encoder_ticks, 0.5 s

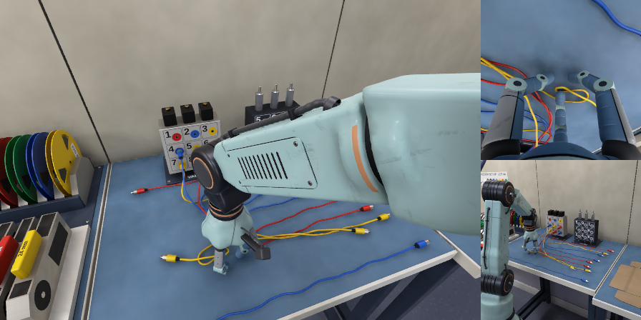R joints -21 -3 117 -5 55 -61, 344 122 17, 0 0 -100, 10 100 0, 29, tips 0 -22 147, 19 11 146, -22 11 146. Torso joints 107. Base. Head -18 38. Camera 76 183 488, 75 -24 -62, -31 -95 0
1815,2010,3376,1988,2677,1350,29,0,-22,147,19,11,146,-22,11,146,107,0,0,2048,1844,2481

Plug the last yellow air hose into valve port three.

1809,1989,3345,1990,2730,1350,27,0,-21,147,19,11,146,-20,11,147,107,0,0,2048,1844,2481
